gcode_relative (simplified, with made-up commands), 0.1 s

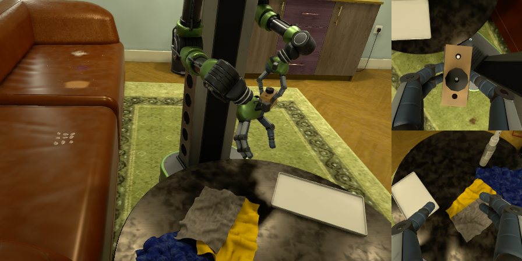R 457 -170 765, 57 9 -82, 16 -99 0, 84, tips 0 -51 146, 12 50 147, -12 50 146. L 118 123 741, 19 -27 -94, -82 -58 0, 38, tips 0 28 144, 12 -28 146, -12 -28 146. Base. Camera 1039 -710 1284, -74 41 -53, 43 90 9

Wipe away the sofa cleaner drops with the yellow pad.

T1 G91 G1 X0.0 Y0.0 Z0.0 A0.0 B0.0 C0.0 S84.3
T2 G91 G1 X0.0 Y0.0 Z0.0 A0.0 B0.0 C0.0 S23.2
M100 (base) -0.8 -2.5 -1.6
